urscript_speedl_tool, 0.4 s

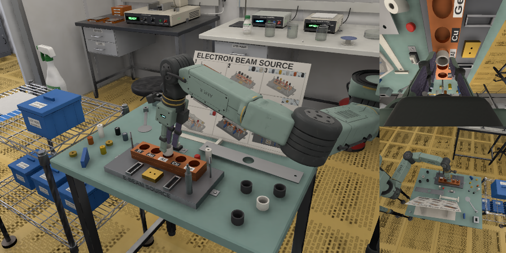R -91 501 803, -19 97 13, -54 0 -84, 30. Base. Camera 595, -2 49 87, 100 5 0

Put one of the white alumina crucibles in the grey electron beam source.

speedl(in_tool([0.004, 0.000, 0.022, 0.00, 0.00, 0.00]), a=5)
rq_move(207)
set_base([0.000, 0.000, 0.000])
